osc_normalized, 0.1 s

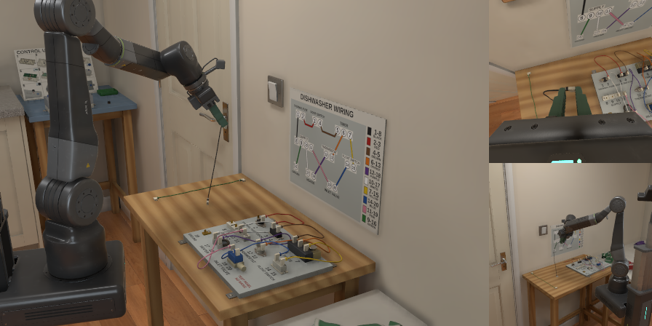R 477 257 286, 51 6 -86, 11 -99 0, 17. Base. Camera 215 -1306 723, 19 92 -34, 98 -21 -1

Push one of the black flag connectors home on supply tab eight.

[0.131, 0.003, -0.089, 0.001, -0.017, -0.102, 1.00, 0.000, 0.000, 0.000]
